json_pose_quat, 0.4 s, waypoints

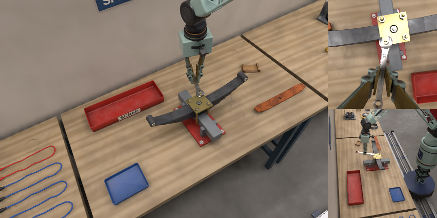R 872 99 172, 0 0 -100, 31 95 0, 16. Base. Camera 224 538 960, 57 -23 -79, -48 -87 -9
{"arm": {"position": [0.872, 0.099, 0.172], "rotation": [0.002, 0.158, 0.987, -0.001], "gripper": 0.016}, "base": [0.000, 0.000, 0.000]}

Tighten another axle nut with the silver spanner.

{"arm": {"position": [0.860, 0.078, 0.172], "rotation": [-0.001, 0.295, 0.955, 0.000], "gripper": 0.000}}
